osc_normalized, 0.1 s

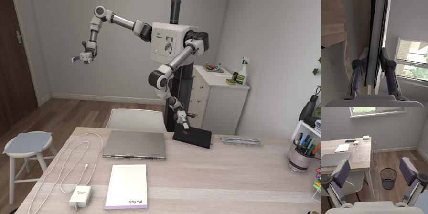R 589 -338 1056, 72 69 -7, 69 -72 -5, 96. L 298 382 756, 56 80 -22, 14 18 97, 23. Camera 1125 877 1353, -68 -59 -44, -68 72 8

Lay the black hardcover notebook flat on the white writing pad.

[0.000, 0.000, 0.000, 0.000, 0.000, 0.000, -1.00, 0.032, 0.011, 0.097, -0.001, 0.002, -0.011, 1.00]
